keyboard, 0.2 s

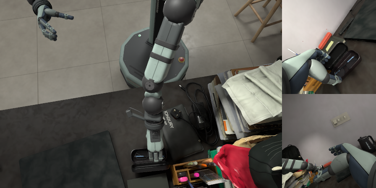R -260 616 490, 92 5 -40, -37 -30 -88, 81, tips 13 -10 103, 18 89 104, 3 90 105, -11 90 102. L 43 853 120, 3 99 -12, -8 12 99, 63, tips 12 -2 104, 18 -78 105, 3 -77 105, -11 -78 102. Camera 937, 0 93 37, 100 0 0

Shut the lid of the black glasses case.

L> a7 r10 s1 k3 j1 z17 thumb 0 6 -1 index 0 -4 0 middle 0 -7 0 ring 1 -4 0
